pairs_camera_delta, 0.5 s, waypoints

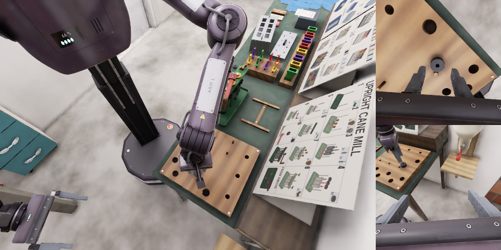R -321 275 517, 87 29 41, -5 86 -50, 110. L 34 175 705, 8 51 86, -99 12 2, 46. Base. Camera 766, -9 -51 -86

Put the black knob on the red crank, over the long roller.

R: position x=+0 y=+0 z=+0 rotation rx=-0.1 ry=+0.0 rz=+0.0 | L: position x=+5 y=+22 z=+46 rotation rx=-0.2 ry=+0.8 rz=+0.1 | base forward=+0 left=+0 turn_left=+0.0
